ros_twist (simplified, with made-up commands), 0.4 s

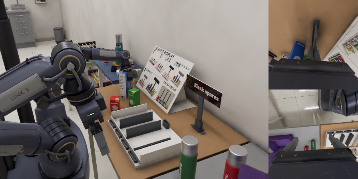R 165 -379 293, 20 0 -98, 0 100 0, 110. L 553 348 32, 0 -50 -87, 100 -1 0, 2. Base. Camera 64 -886 667, 35 84 -43, 92 -39 -3

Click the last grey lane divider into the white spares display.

right_twist: {linear: {x: 0.000, y: 0.000, z: 0.000}, angular: {x: 0.00, y: 0.00, z: 0.00}}
right_gripper: {position: 0.110}
left_twist: {linear: {x: 0.057, y: -0.026, z: 0.066}, angular: {x: 0.00, y: 0.00, z: 0.00}}
left_gripper: {position: 0.000}
cmd_vel: {linear: {x: 0.000, y: 0.000}, angular: {z: 0.000}}
